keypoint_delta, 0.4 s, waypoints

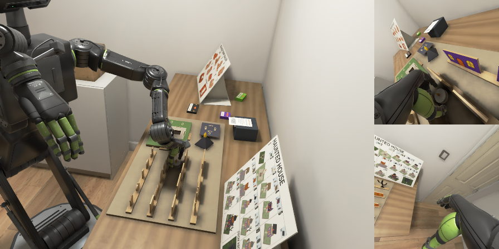R -253 378 527, 0 100 0, 83 0 -56, 96, tips 15 -12 123, 21 106 124, 4 106 125, -13 107 122, -28 104 102. L 4 769 970, -1 100 0, -49 0 -87, 32, tips 15 -14 125, 15 -79 125, 6 -44 75, -10 -40 66, -22 -39 60. Base. Camera 806, 3 52 86, 100 -7 0

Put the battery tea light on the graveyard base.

R500500500500500500500500500 L500506500503500504499500497t500497500i500502500m500500500r500500500l500500500 B500500500
